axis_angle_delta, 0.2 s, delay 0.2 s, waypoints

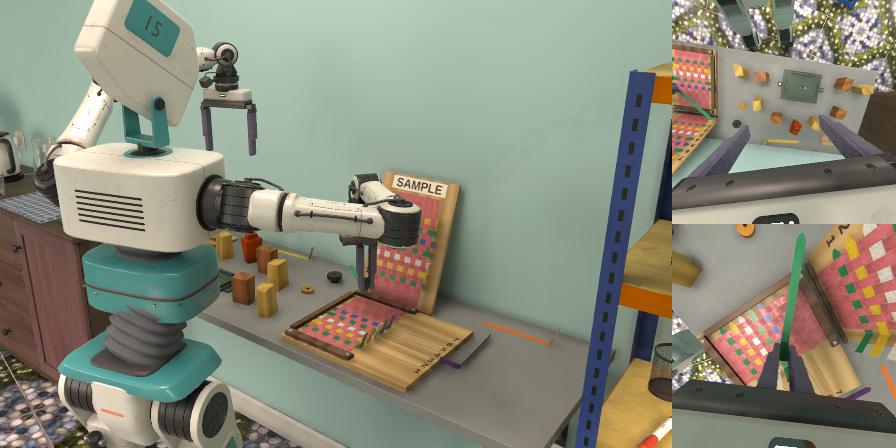R 386 -385 119, 0 -1 -100, 55 -83 1, 15. L 504 66 407, 0 0 -100, 0 100 0, 128. Base. Camera -1012 -879 816, 87 36 -34, 38 -92 -1

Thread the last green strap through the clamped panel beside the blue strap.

right position: -2.1 -9.9 0.0; rotation: -0.04 0.05 1.00 13.4; gripper: 1.0
left position: 0.0 0.0 0.0; rotation: 0.88 -0.47 -0.03 0.1
base: -0.1 0.0 0.0
